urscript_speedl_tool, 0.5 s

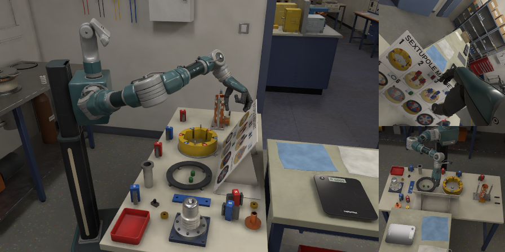R 199 501 1140, -2 98 -19, 100 1 -6, 59, tips 15 10 124, 24 83 125, 7 84 125, -10 40 66, -21 39 60. Base. Camera 1601, 0 46 89, 100 0 0

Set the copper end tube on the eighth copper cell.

speedl(in_tool([-0.216, 0.059, 0.016, -0.02, 0.01, -0.15]), a=5)
rq_move(140)
set_thumb([0.000, 0.023, -0.002])
set_index([-0.002, -0.015, -0.002])
set_middle([0.000, -0.015, -0.002])
set_ring([-0.002, 0.000, 0.001])
set_little([0.000, 0.000, 0.000])
set_base([0.000, 0.000, 0.000])
